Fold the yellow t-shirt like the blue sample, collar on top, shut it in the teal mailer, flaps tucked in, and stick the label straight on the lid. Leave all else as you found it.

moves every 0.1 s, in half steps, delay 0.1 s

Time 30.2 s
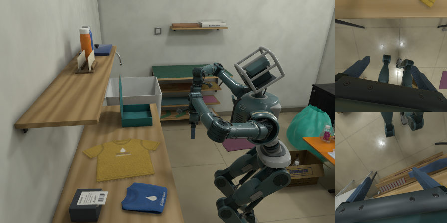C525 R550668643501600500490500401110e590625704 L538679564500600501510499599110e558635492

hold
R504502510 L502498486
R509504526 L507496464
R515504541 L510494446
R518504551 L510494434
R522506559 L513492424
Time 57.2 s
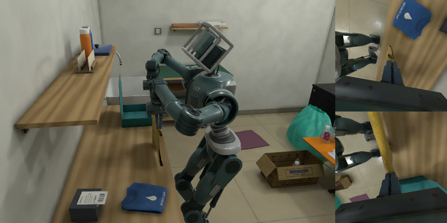C525 R480648606501600500401501487003e492596679 L491647521500600500401500486004e521605453

R458540494500500502500e485512490 L460542494
R456540494e486510488 L458540494
R456542494 L456542494
R456542494 L456542494
R456542494 L456542494
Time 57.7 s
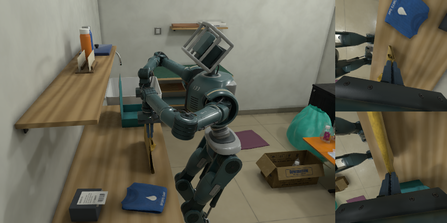C525 R468659604500600500401500487003e487600676 L480658520500600500401500486004e517610454

R456542494 L456542494e482512514
R454542494 L456542494
R456540494 L456542494
R458540494 L458540494
R460540496 L458538494
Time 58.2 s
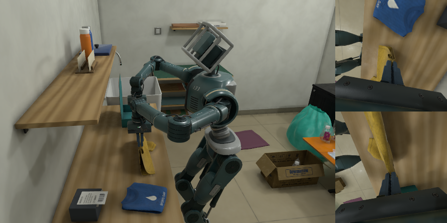C525 R455672603500600500401500487003e482606671 L467671518500600500401500486004e512615457

R460538494 L460538494
R460536494 L462538495
R462536495500500500500 L464536495
R464536495 L464536495500502498500
R464536495500500498500 L464536497
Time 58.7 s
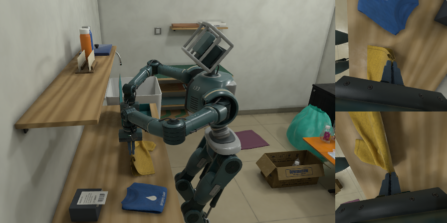C525 R444683601501600500401501487003e478611666 L456682516500600501401500486004e508620461

R464536495 L464536497500500498500
R464536495500500498500e487514474 L464536495500500498500
R464534495500500498500 L466536495501500496500
R464534495501500496500 L466534495
R466534495501500496500 L466534495500500498500
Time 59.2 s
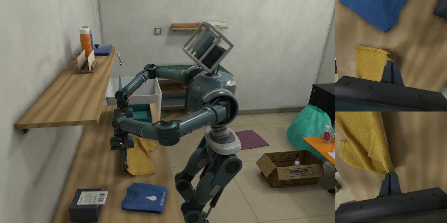C525 R435693600503600500401503487003e474616658 L446692515503600501401503487004e502625468

R467532493501500496500 L466532495501500496500
R467530493 L468532496501500496500
R468530496501500496500 L468530496501500496500
R470526496 L470526496501500496500
R472524496500500498500 L472524496499500496500
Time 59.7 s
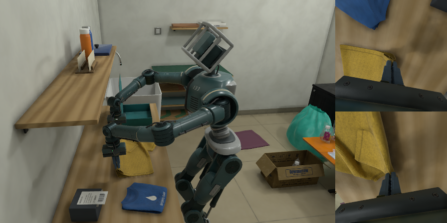C525 R425702599508600501401508487003e471623649 L437701514507600502401507487004e497630476

R474524496500500498500 L474524496
R472522496501500496500 L474524496500500498500
R472522496501500496500 L472522496501500496500
R474520496501500496500 L474520496501500496500
R476518497 L476518499501500496500
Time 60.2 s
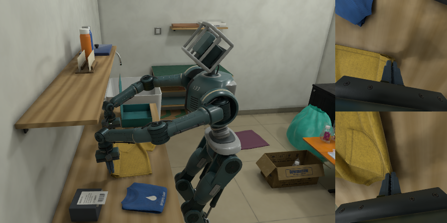C525 R418708598511599501402511487003e469630638 L429707513510599502401511487004e492635486

R478516495500500498500 L476516497
R480516497500500498500 L480514497500500498500
R484514498502500498500 L484512498
hold
R498502500500500500500 L498502500
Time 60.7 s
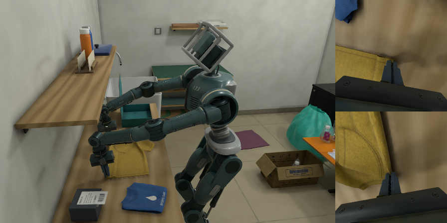C525 R412713597514599501402514487003e470636625 L424712512513599502402513487004e489638500

hold
L500500500
hold
hold
R500498500500500500521 L500500500500500498520
R498498500 L498500500500500500500
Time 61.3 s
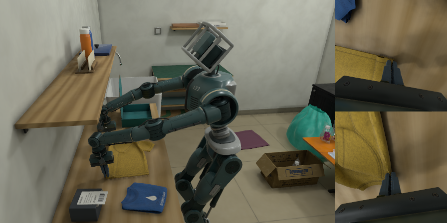C525 R412713597514599501402514487003e470636624 L423712512513599502402513487004e488639500

R496500499 L496500501
R496500497500500502500 L494498499500500502500
R494498499499500504500 L496498499499500504500
R494498501499500504500 L496498499499500504500
R496496499499500504500 L496496499499500504500
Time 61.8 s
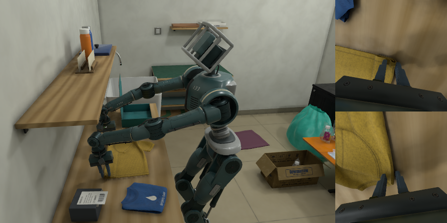C525 R411713597512599501402512487024e470636624 L422712512512599502402512487024e488638501

R496490499499500506500 L496490499499500506500
R498482500499500506500 L498482498499500506500
R500470500499500506500 L500472500499500508500
R500462500499500508500 L500464500499500508500
R502460502499500510500 L500458500499500508500
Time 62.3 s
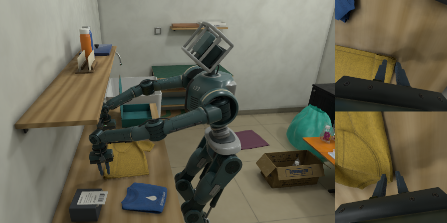C525 R410709596507600501401507487024e469632630 L422708512506600501401506487024e489635494

R502462502499500508500 L502460500499500508500
R502470500499500506500 L502470500499500506500
R502478498499500504506 L502480498499500504507
R508490499 L506490501
R516496498 L514498502
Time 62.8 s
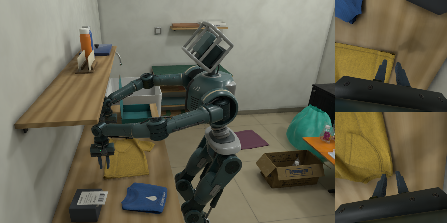C525 R411700597500600500401500487027e469625639 L422699512500600500401500487025e492630486

R527500496 L522502503
R537502495 L530502504
R547502494 L537504507
R555502494 L543504508
R564502491e505482533 L549504509
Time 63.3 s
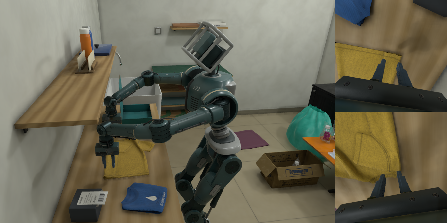C525 R419700595500600500401500486030e470623646 L429699513499600500401499487031e495629479

R570502492e506478529 L553504509e523490463
R574500490e510484532 L555504512
R578502491 L559504512
R580502489 L561504511
R580502489 L561506511
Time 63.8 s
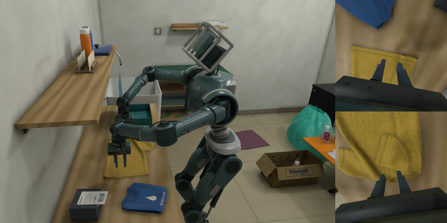C525 R438700593500600500401499487030e472619654 L444700516499600500401499487031e501627470

R580502489 L561504511
R578502489 L561504511
R574502490e502492502 L557504510
R572502490500500498500e500490500 L555504512
R566502491 L549504509
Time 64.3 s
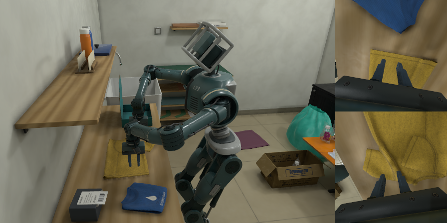C525 R460700590499600500401499487030e474617658 L460701519499600500401499487031e507628462

R560502492 L545504508
R551504493 L539504508
R541502494 L529502506
R523500497 L518502502
hold
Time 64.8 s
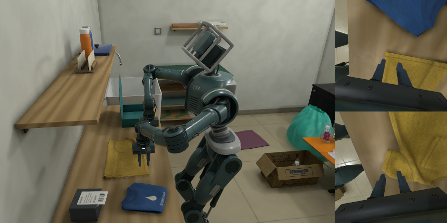C525 R475701588500600500401500487030e473617657 L472702521500600500401500487031e510628459

R500500500
hold
hold
R500508498 L500506500
R499516496 L500512500
R499520496 L500518500
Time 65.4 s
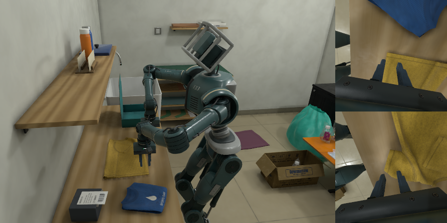C525 R476701587500600500401500487030e473617656 L473703521500600500401500487031e511628459

R499524494 L498520500
R497526492 L498522500
R497528492 L498524500
R497528494 L500524500
R497528494 L500524498
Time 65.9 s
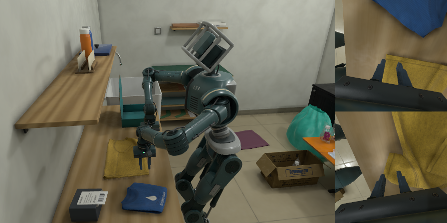C525 R476708586500600500401500487030e472621653 L472708521500600500401500487031e510631460

R499526494 L500522498
R499524494 L500522500
R499522494 L498518500
R499518496 L498514500
hold
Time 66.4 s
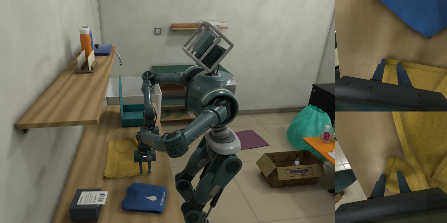C525 R475714584500600500401500487030e471626650 L472714521500600500401500487031e510634461

hold
hold
hold
R500506498500500500494 L498506500500500500494
R500506498500500500490 L496506499500500500490
R500506500500500500490 L494504499500500498490
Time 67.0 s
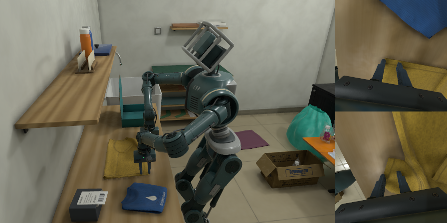C525 R475715584500600500401500486030e471626650 L472715521499600500401499487029e510634461

R498506502500500500490 L496504499500500498490
R498506502500500500490 L496506499500500500490
R498506502500502500494 L496506499500500500494
R500506502500502500494 L496504499500500498495
L496506499
